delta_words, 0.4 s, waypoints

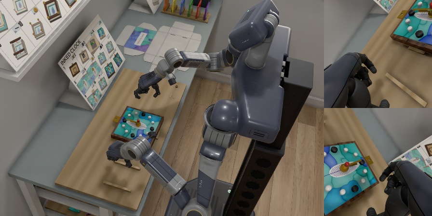R 3 1186 1141, 0 100 0, -98 0 -21, 39, tips 15 10 116, 15 84 116, 6 43 74, -10 40 66, -21 39 59. L -93 1236 827, 0 100 0, 73 0 -68, 40, tips 15 -9 115, 15 -84 116, 6 -44 74, -10 -40 66, -21 -39 60. Base. Camera 1330, 5 74 67, 100 -6 0

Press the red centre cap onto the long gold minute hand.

R right 29 away 76 ccw 26t500500500i499501501m500501500r500500499l500500500 L right 0 tipaway 0 open 1t500500500i500500500m499500500r500500500l500499500 B500500500
